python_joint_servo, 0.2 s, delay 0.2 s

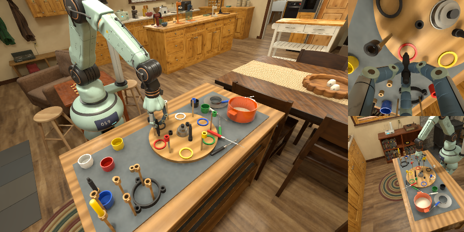R joints -15 23 103 -4 47 14, 462 123 157, 1 -1 -100, 100 6 1, 11, tips 0 -13 146, 11 7 146, -12 7 146. Torso joints 284. Base. Camera 973 -177 639, -62 49 -61, 65 75 -6
arm.servo_j([-0.264, 0.400, 1.796, -0.069, 0.818, 0.246])
arm.gripper.move(0.011)
arm.move_thumb(0.000, -0.013, 0.146)
arm.move_index(0.011, 0.007, 0.146)
arm.move_middle(-0.012, 0.007, 0.146)
torso.move(0.284)
base.move(0.000, 0.000, 0.000)

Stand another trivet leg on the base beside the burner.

arm.servo_j([-0.449, 0.458, 1.665, -0.075, 0.902, 0.386])
arm.gripper.move(0.000)
arm.move_thumb(0.000, -0.002, 0.140)
arm.move_index(-0.003, -0.002, 0.136)
arm.move_middle(0.003, -0.002, 0.137)
